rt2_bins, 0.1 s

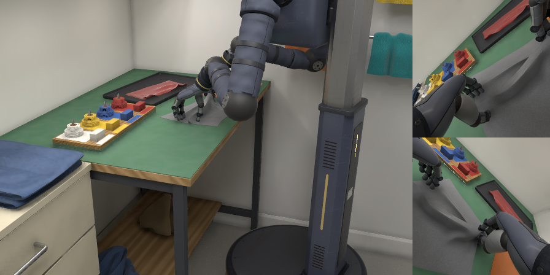R 419 -43 36, 0 0 -100, 93 38 0, 0, tips 16 52 119, 22 61 126, 3 54 124, -12 51 122, -27 53 110. L 377 157 15, 1 0 -100, -99 -15 -1, 44, tips 15 -17 124, 21 -76 125, 4 -76 125, -12 -77 122, -27 -79 109. Base. Camera -578 1457 596, 52 -76 -38, -83 -56 0

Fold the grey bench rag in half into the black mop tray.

0 128 128 128 128 128 128 255 128 128 128 128 128 128 128 128 128 128 128 128 128 128 128 128 128 128 128 128 128 188 129 121 126 128 132 127 128 130 128 128 128 128 128 128 128 128 128 128
